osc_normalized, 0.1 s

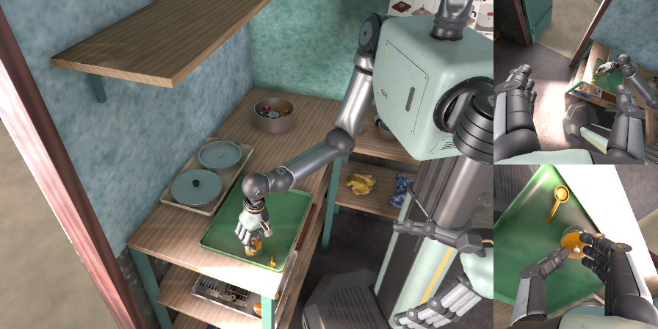R 500 -12 68, 5 2 -100, 92 40 5, 20, tips 0 -19 144, 23 15 146, 0 19 146, -23 16 146. L 332 449 525, 66 -40 -64, -30 -92 27, 126, tips 0 76 145, 23 -74 147, 0 -74 147, -23 -74 147. Base. Camera 609 730 1026, -10 -75 -65, -99 16 -4

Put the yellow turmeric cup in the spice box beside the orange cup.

[0.000, 0.000, 0.000, 0.000, 0.000, 0.000, 0.65, 0.000, 0.000, 0.000, 0.000, 0.000, 0.000, 0.000, 0.000, 0.000, 0.000, 0.000, 0.000, 0.000, 0.000, 0.000, 0.000, 0.000, 0.000, -1.00, 0.000, 0.000, 0.000, 0.000, 0.000, 0.000, 0.000, 0.000, 0.000, 0.000, 0.000, 0.000, 0.000, 0.000, 0.000]
